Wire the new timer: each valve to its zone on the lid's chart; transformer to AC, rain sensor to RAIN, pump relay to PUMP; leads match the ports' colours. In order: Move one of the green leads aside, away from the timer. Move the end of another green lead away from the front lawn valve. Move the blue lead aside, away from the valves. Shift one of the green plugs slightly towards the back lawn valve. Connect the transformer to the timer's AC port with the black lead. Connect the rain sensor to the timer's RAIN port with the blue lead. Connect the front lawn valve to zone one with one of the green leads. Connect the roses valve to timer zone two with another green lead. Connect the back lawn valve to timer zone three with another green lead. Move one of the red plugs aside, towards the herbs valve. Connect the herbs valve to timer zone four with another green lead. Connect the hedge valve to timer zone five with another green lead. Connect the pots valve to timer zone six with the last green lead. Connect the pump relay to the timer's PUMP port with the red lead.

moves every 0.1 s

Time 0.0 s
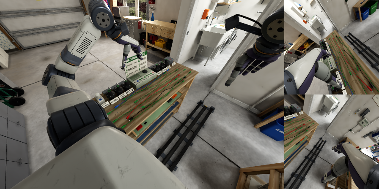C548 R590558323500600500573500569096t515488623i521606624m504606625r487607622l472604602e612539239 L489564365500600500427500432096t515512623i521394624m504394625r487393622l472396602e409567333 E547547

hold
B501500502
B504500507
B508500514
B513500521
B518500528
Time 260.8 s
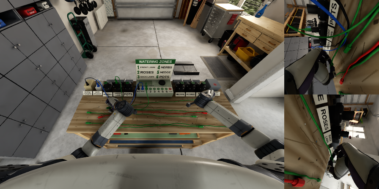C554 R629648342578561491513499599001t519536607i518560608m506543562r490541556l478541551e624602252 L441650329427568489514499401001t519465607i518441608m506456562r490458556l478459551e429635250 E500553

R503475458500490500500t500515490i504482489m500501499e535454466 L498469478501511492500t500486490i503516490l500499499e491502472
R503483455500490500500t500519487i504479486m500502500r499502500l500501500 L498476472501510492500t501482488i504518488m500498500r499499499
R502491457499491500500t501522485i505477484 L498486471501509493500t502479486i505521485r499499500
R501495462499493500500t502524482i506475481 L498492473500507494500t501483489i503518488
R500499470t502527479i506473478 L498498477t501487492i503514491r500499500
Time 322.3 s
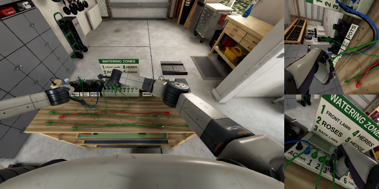C554 R458641373489599500500500600001t518535606i519559608m506543574r490541566l478539559e538585310 L381626335436577500500500400002t517465607i518441609m507455562r490457556l478458551e362554253 E500553

hold
Rt500501500
Rt500499499i500497499
Rt501505497i501492496m500500498r500500498l501500499
Rt500501499i500498499m500500501r500499500l501500500
R502501499t500501501i500502501m500500501r500500501l500500501
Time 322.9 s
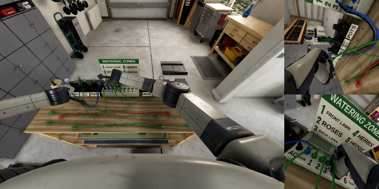C554 R458641373489599500500500600000t518536606i519555607m506543573r490540565l479539558e538585310 L381626335436577500500500400002t517465607i518441609m507455562r490457556l478458551e362554253 E500553

R503502499l500500501
R503505500t500501501i500502501
R502507501
R501510500i499501500
R500515500
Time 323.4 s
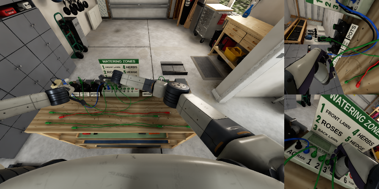C553 R459642373489599501500499600000t518538605i519557607m506543574r490541566l479539559e538586311 L381626335436577500500500400002t517465607i518441609m507455562r490457556l478458551e362554253 E500553

R500518500
R500518501t500501500i500498499m500500499
R501518501498500499500t501506498i501493497m500500497r500500497l500500498
Rt501512495i502488494l501500497
Rt503518491i504482491m500500497
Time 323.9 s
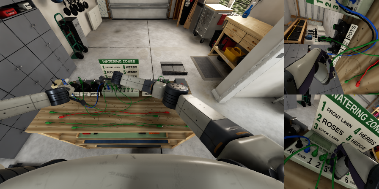C553 R458644374489599501500499600000t519538603i521557605m506544572r490540564l479539557e537587311 L380626335436577500500500400002t517465607i518441609m507455562r490457556l478458551e362554254 E500553

Rt502521489i503480489m500500497r500500497l501501497
R500515501m500500497
R501511501m500500497r500500497l500500498
R502506501m500500497r499500497l500500498
R502501501
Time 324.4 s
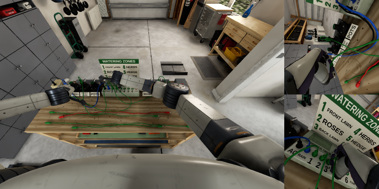C553 R458643373489599500500500600000t517538604i519557606m506544567r490540560l479540554e538586310 L381626335436577500500500400002t517465607i518441609m507455562r490457556l478458551e362554253 E500553

R502497501t503519489i503482489m500500498r500500498l500500498
R501496501t502513492i502488492m500500501r500500501l500500501
R502495501t501501498i500499497m500500505r500501503l500500503
R507494501t501492501i499507500m500500506r500500504l500499503
R512492500t500490502i498509501m500500506l500500502e515495505
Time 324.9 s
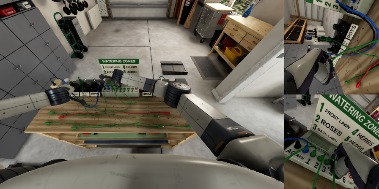C554 R461641373490599500500500600001t518535606i519559607m506543571r490540562l478539556e539586310 L381626335436577500500500400002t517465607i518441609m507455562r490457556l478458551e362554253 E500553

R517488500t499491502i498509502r500500502l500500502e521489508
R518484500i499503500r500500502e523483510
R515479500t500499499m500500501r500500502l500500502e520484509
R512477497r500500502e517489506
R514480486r500500502l501500502e523493504
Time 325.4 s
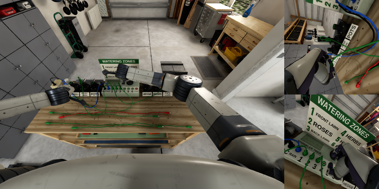C554 R468631372489599500500500600010t517529606i518565607m506543574r490540565l478539558e550580314 L381627335436577500500500400002t517465607i518441609m507455562r490457556l478458551e362554253 E500553

R520486474e532498502
R529491466500501500500e539501500
R535491465500502500500e542502498
R540491467499503500500e543503495 Lt503484491
R543493471499504500500e543507491
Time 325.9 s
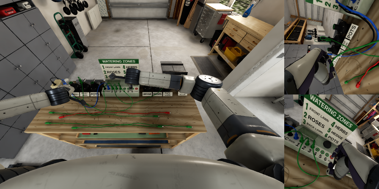C554 R484626356489599500503500600010t517529606i518565607m506543574r490540566l479539560e569580314 L381627335436577500500500400002t518465607i518441609m507455562r490457556l478458551e362554253 E500553

R545493474499504500500
R547495476499504499500
R548495479500504499500
R549496481500504500500
R550496483499504500500e546495480
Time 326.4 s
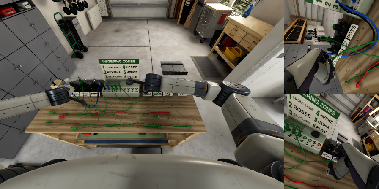C554 R509623344489599502510500599010t517529606i518565607m506543574r490540566l479539560e592581306 L381627335436577500500500400002t518465607i518441609m507455562r490457556l478458551e362554253 E500553

R550496485499504500500e545491478 L500499500500500499500
R550496486499504499500 L503496501499502493500
R550497487500504499500 L506492501497503486500
R551497488500504500500 L508490501497504482500
R552497488500504500500 L508490501497504481500
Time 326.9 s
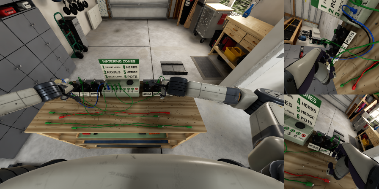C554 R535621337489599502518500598010t517529606i518565607m506543574r490540566l479539560e615577292 L384624335452588499495497400002t518465607i518441609m507455562r490457556l478458551e361553247 E500553

R552498489499504500500e539484461 L508491501497504481500
R551498491499504500500e537481459 L507491502497504481500
R552498492500504500500e533480456 L508492502497504480500
R552498492500504500500 L508493501496504480500
R552498492500504499500 L509493501496504480500
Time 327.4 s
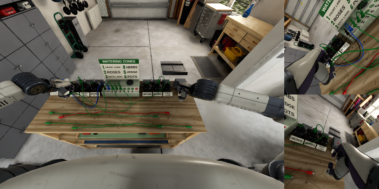C554 R562620333489599502525500597010t517529606i518565607m506543574r490540566l479539560e633568270 L389620336484599496486494401002t518465607i518441609m507455562r490457556l478458551e360554240 E500553

R552499493500503499500 L509494501497504481500
R552499494500503500500 L510495502497504481500
R552499495500504500500 L510495501497504481500
R553499495500504500500 L511496502496504480500
R552499495500504500500 L511497501496504480500
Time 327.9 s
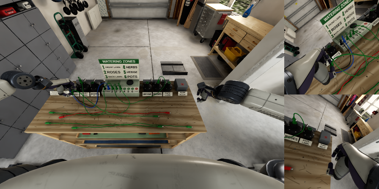C554 R586620330490599503530500595010t517529606i518565607m506543574r490540566l479539560e642558246 L395618336514599491478494403002t518465607i518441609m507455562r490457556l478458551e360554240 E500553

R552499496500504500500 L511498502497504481500
R551499497500504500500 L511499501497504481500
R547499497500504500500 L512500502496504481500
R541499497500503500500 L513501502496504480500
R534500498500502500500 L513502502497504481500
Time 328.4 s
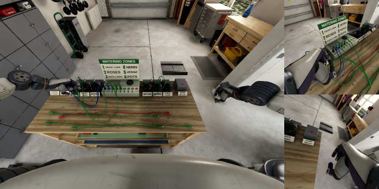C554 R612619328490599504536500593010t517529606i518565607m506543574r490540566l479539560e643550231 L403617337548586482469498405002t518465607i518441609m507455562r490457556l478458551e361553245 E500553

R526500499 L512503502497504483500
R514500499 L508502501498503489500e501499512
R505500500e500502497 Le501497505
L501500500500500499500
hold
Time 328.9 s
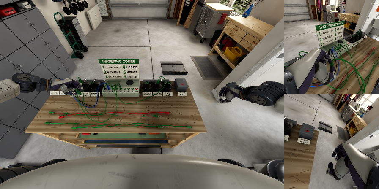C554 R618619328490599504537500593010t517529606i518565607m506543574r490540566l479539560e643549228 L406618337558579479466500406002t518465607i518441609m507455562r490457556l478458551e361553249 E500553

hold
R500500500
hold
hold
Le501503498
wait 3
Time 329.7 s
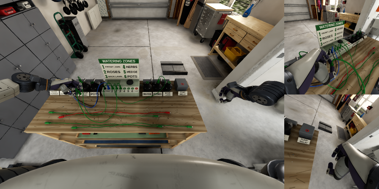C554 R618618327490599504537500593010t517529606i518565607m506543574r490540566l479539560e642549227 L406617337558579479466500406002t518465607i518441609m507455562r490457556l478458551e361553249 E500553

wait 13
Le499506496
hold
hold
hold
hold
hold
hold
hold
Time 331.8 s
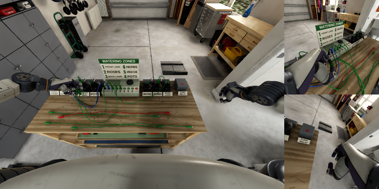C554 R618619327490599504537500593010t517529606i518565607m506543574r490540566l479539560e642549227 L406617337558579479466500406002t518465607i518441609m507455562r490457556l478458551e361554249 E500553

L511499500
L523499501
L536499501
L543499501
L549498501
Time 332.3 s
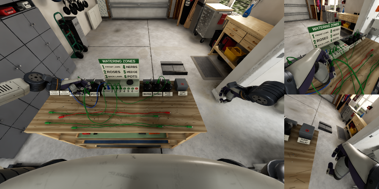C554 R618619327490599504537500593010t517529606i518565607m506543574r490540566l479539560e642549227 L421617338558579478466500406002t518465607i518441609m507455562r490457556l478458551e362554251 E500553

L551498502501499499500
Re500500499 L552498502e505495521
L551499502
L548498502
L543499501t501484491
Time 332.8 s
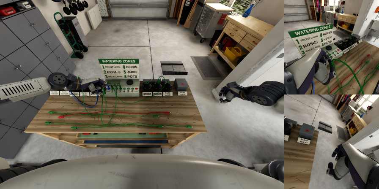C554 R618619328490599504537500593010t517529606i518565607m506543574r490540566l479539560e642549227 L447616339559578479466501406002t518465607i518441609m507455562r490457556l478458551e365552262 E500553

L535498501
L527499500e508492518
L515499501e506492513
hold
hold
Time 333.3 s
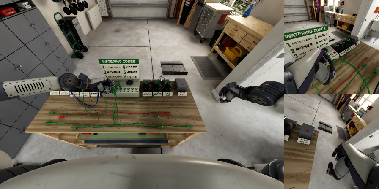C554 R618619327490599504537500593010t517529606i518565607m506543574r490540566l479539560e642549228 L456616339559578480466501406002t518465607i518441609m507455562r490457556l478458551e368549270 E500553

L499501499
hold
hold
hold
Le499510498
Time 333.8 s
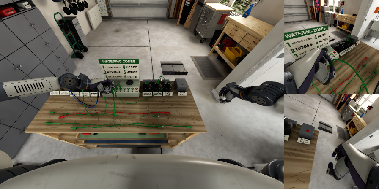C554 R618619327490599504537500593010t517529606i518565607m506543574r490540566l479539560e642549228 L456616339559578480466501406002t518465607i518441609m507455562r490457556l478458551e368549269 E500553

Le497516495
Re500502500 Le497519494
Re500500501 Le498518494
Le498519493
Le499517495
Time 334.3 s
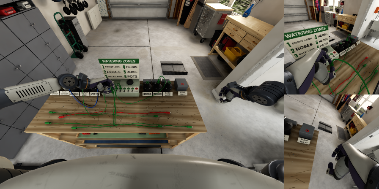C554 R618619328490599504537500593010t517529606i518565607m506543574r490540566l479539560e643549227 L456616339559578480466501406002t518465607i518441609m507455562r490457556l478458551e367557266 E500553

Le500516496
Le500518495
L500500500e500516495
Le501517496
Le501518495
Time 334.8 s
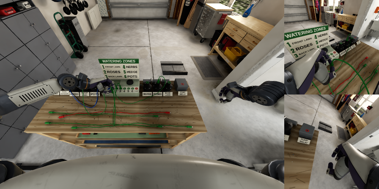C554 R618619327490599504537500593010t517529606i518565607m506543574r490540566l479539560e643549227 L456615339559578480466501406002t518465607i518441609m507455562r490457556l478458551e367565264 E500553

Le502519495
Le503519496
Le503520495
Le504521496
Le505521496
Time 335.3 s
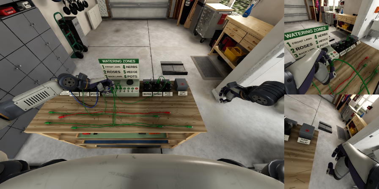C554 R618618327490599504537500593010t517529606i518565607m506543574r490540566l479539560e643549227 L456615339559578480466501406002t518465607i518441609m507455562r490457556l478458551e368575261 E500553

Le507524496
Le508526495
Le510528495
Le512529496
Le512527496
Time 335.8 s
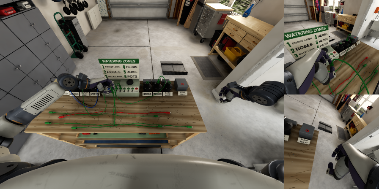C554 R618619327490599504537500593010t517529606i518565607m506543574r490540566l479539560e643549227 L456615339559578480466501406002t518465607i518441609m507455562r490457556l478458551e372589259 E500553

hold
hold
hold
L512499500
L525499501
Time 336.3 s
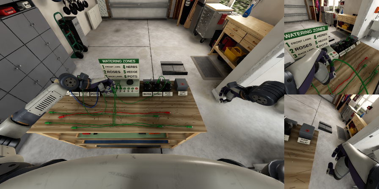C554 R618618328490599504537500593010t517529606i518565607m506543574r490540566l479539560e643549228 L459615339559578480466501406002t518465607i518441609m507455562r490457556l478458551e375593259 E500553

L538498501
L545498501
L551498502
L552499503500500499500
L552499504
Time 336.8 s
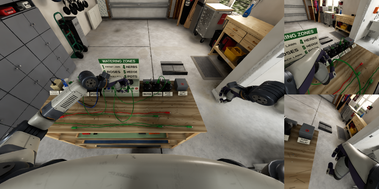C554 R618618327490599504537500593010t517529606i518565607m506543574r490540566l479539560e642549227 L483615340559578479466501406002t518465607i518441609m507455562r490457556l478458551e386602271 E500553

L553499505
L553500507501500500500
L552501508
L552501510
L551501511
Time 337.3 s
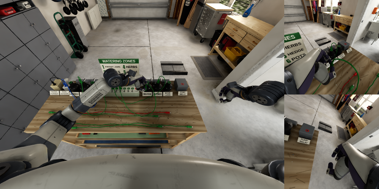C554 R618618327490599504537500593010t517529606i518565607m506543574r490540566l479539560e642549227 L510615344559578480466501406002t518465607i518441609m507455562r490457556l478458551e407609285 E500553

L550502514t501483489i504518488
L550504516t502480487i505520486
L548505518500500499500t502477484i505523483
L547505521t503474482i506525481
L545507525t504472479i507527478
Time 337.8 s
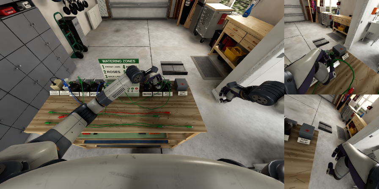C554 R618618327490599504537500593010t517529606i518565607m506543574r490540566l479539560e642549227 L535617353560577479465501406002t517465607i518441609m507455562r490457556l478458551e430609296 E500553

L543508529t505470476i507529474
L538510533
L534512536
L526512536e530476516
L519511533e521470518
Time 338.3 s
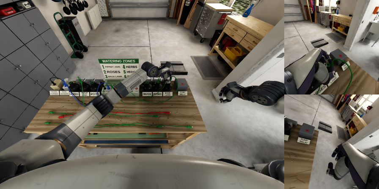C554 R618619327490599504537500593010t517529606i518565607m506543574r490540566l479539560e642549227 L553622370559578479465501406002t518464607i518441609m507455562r490457556l478458551e451601304 E500553

L510509530e515472515
L506507523e513479510
L502504513e507488505
Lt504471477i507529476
L499500501t504475481i506526480m500500499r500500499l500500499
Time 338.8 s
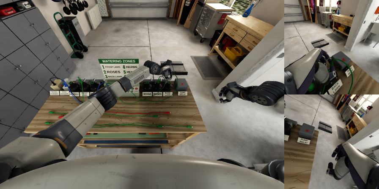C554 R618619327490599504537500593010t517529606i518565607m506543574r490540566l479539560e642549227 L556625378560577479466502406002t518464607i518441609m507455562r490457556l478458551e457592308 E500553

L499500500501500500500t503478485i505523484m500499498r500499498l500499498
Lt502482489i504519488
Lt501484490i504517490l501500500
Lm500501501r500500501
L500502500500500499500
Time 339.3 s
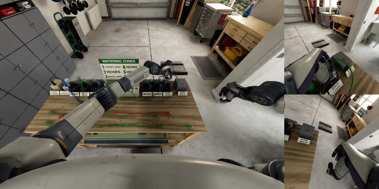C554 R618619327490599504537500593010t517529606i518565607m506543574r490540566l479539560e642549227 L555625378560578480466502406003t518465607i518441609m507454561r490456554l478457549e457592308 E500553

L499508499499500498500e496501500
L498513498499499497500e494501501
L498512500499499498500e496499501
L500508501e500498501
L501505502e501496502
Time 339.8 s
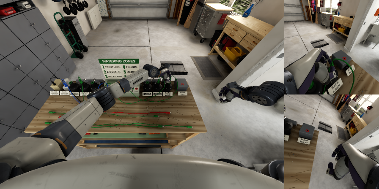C554 R618619327490599504537500593010t517529606i518565607m506543574r490540566l479539560e643549227 L555630377562575480466502406002t518465607i518441609m507455561r490456555l478457550e456592309 E500553

L501504501e501496503
L501503501e501496502
L501504501t501483490i504517489m500500501l500501501e501496502
L500505501t502480487i505520486r500501501e500497502
L500506501t502477485i505522484e499498501
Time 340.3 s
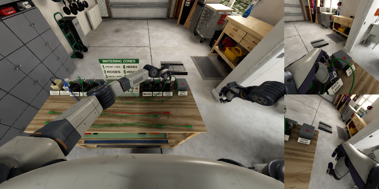C553 R618618328490599504537500593010t517529606i518565607m506543574r490540566l479539560e643549228 L556631378562575480466502406002t519465607i518441609m507455562r490457555l478458550e456590310 E500553

Lt503474482i506525481
L500505500t503472479i507527478l501500500
Lt503469476i507529475
hold
hold
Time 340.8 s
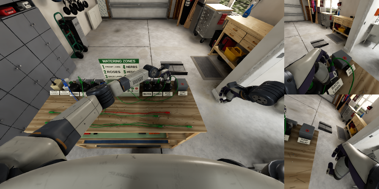C553 R618618328490599504537500593010t517529606i518565607m506543574r490540566l479539560e643549228 L555631378562575480466502406002t519465607i518441609m507455562r490457556l478458551e455589310 E500553

L500507500
L500509500e501500500
L500510500e500498501
L500511500e500498501
Le501499501
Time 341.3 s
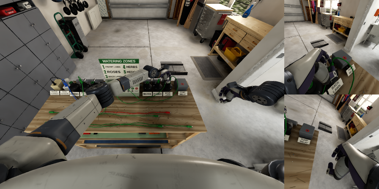C553 R618618328490599504537500593010t517529606i518565607m506543574r490540566l479539560e643549228 L556632378563575480467503406002t519464607i518441609m507455562r490457556l478458551e455588311 E500553

hold
L500508501t501477484i505524483m500501503r500501502l500501501e500498501
L500506501t499492494i501510494m500501506r500503504l501502505e499496502
Lt498503499i499498498m500502509r500502508l501502507e499498501
L500505500500500501500t498505500i500496499m500501509r500501507l501501506
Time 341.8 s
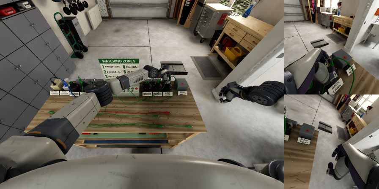C553 R618618328490599504537500593010t517529606i518565607m506543574r490540566l479539560e643549228 L555632378562576480466503406002t519466606i518441607m507456568r490460561l479460555e455586312 E500553

L501502499502500506500t498505501i500495500m500500505
L501497499504500512500r500500502l500500502
L502494499505500516500t500501500i500499500m500500501r500500502
L502494499505500517500r500500501
L502494500505500517500t500499499
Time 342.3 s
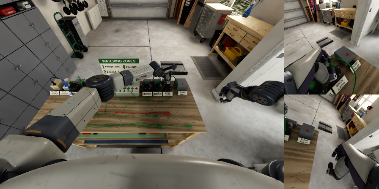C554 R618618328490599504537500593010t517529606i518565607m506543574r490540566l479539560e642549228 L555631378543589486466501406008t518470607i518436607m507457574r490460566l479461559e458579314 E500553

L501494500505500517500t500499500
L502493500505500516500i500501500e519479502
L502493500505500516500e520479500
L502493500506500517500
L502493499505500516500
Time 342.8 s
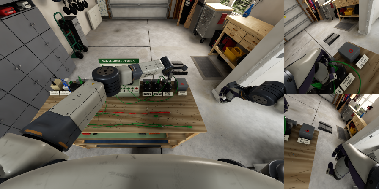C554 R618618328490599504537500593010t517529606i518565607m506543574r490540566l479539560e643549227 L555629378519598494466500406007t518469607i518437607m507457574r490460566l479461559e467569314 E500553

L502495499503500510500
hold
hold
hold
L499500500
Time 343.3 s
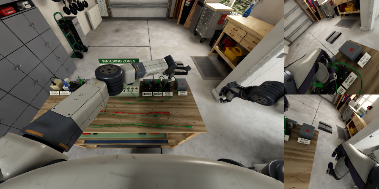C554 R618618327490599504537500593010t517529606i518565607m506543574r490540566l479539560e643549227 L555628378510599496466500406007t518469607i518437607m507457574r490460566l479461559e471567314 E500553

L499501500t500496500i500504501
hold
Lt500496500i500505500
L500500500
Lt500498500
Lt500498500i500501500
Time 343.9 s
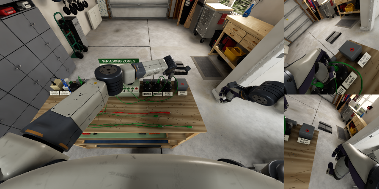C554 R618618327490599504537500593010t517529606i518565607m506543574r490540566l479539560e643549227 L554628378510599496466500406000t518465607i518442608m507457574r490460566l479461559e471567314 E500553

Lt500500499i500503499
Lt501495496i502508496m500500498r500500498l500500498
Lt500499499i500503499m499500500r500500499l501500500
Lt501494497i501505497m500500498r500500497l500500498
L499502500i501506497m500500497r500500497l501500497
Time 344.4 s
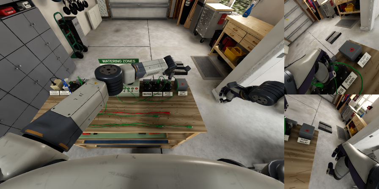C554 R618618327490599504537500593010t517529606i518565607m506543574r490540566l479539560e642549227 L555628378510599496466500406000t518463606i519445607m506457573r490460564l479461558e471567314 E500553

L499505500i501505497
L499508500t500495498i500504498m500500497r500500497l501499498
L499513500t500496499m500500497r500500497l500499498
L500516500i501504499m500500497l500500498
L500517500m500500497r500499497l500500498
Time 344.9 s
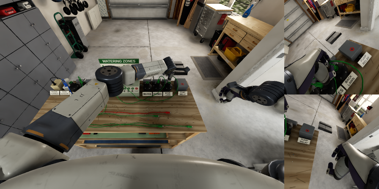C553 R618618328490599504537500593010t517529606i518565607m506543574r490540566l479539560e643549228 L554629379510599497466501406000t518462605i519444607m507457568r490460560l479460554e471568314 E500553

L500520500t500494498i501507497m500500497l500499498
L500519500t501491497i502510496m500500497
Lt501489496i502511495m500499498r500499498l500499499
Lt501487495i502513494m500499498l500499499
Lt500486495i500514494
